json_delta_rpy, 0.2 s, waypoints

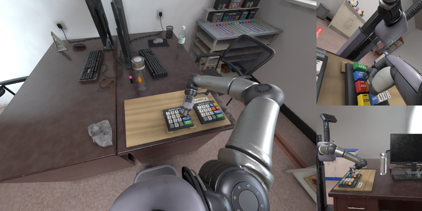R 366 -235 55, -33 13 -94, -75 57 34, 0, tips 18 37 67, 14 40 105, 5 36 62, -8 34 56. Base. Camera 122 -18 572, 56 -13 -82, -22 -97 0

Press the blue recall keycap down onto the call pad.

{"arm": {"position": {"x": -0.2, "y": 36.1, "z": 11.2}, "rotation": {"roll": 0.0, "pitch": -0.1, "yaw": 0.1}, "thumb": {"thumb_x": 0.8, "thumb_y": 0.2, "thumb_z": 0.2}, "index": {"index_x": -0.1, "index_y": -0.5, "index_z": 0.0}, "middle": {"middle_x": 0.0, "middle_y": 0.0, "middle_z": -0.1}, "ring": {"ring_x": -0.1, "ring_y": 0.2, "ring_z": 0.2}}, "base": {"forward": 0.1, "left": 0.2, "turn_left": 0.0}}
